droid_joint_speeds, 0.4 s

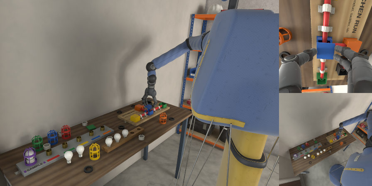R joints 79 82 -111 117 -64 -23 149, 486 -591 100, 4 -12 -99, 90 -43 9, 53, tips 0 -38 177, 15 37 178, -15 37 178. Torso joints 911. Base. Camera 239 964 744, 21 -92 -32, -97 -23 5

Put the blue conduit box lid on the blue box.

[0.02, -0.03, -0.09, -0.05, 0.08, -0.01, 0.01, 0.75, 0.000, 0.000, 0.000, 0.000, 0.000, 0.000, 0.000, 0.000, 0.000, 0.001, 0.000, 0.000, 0.000]
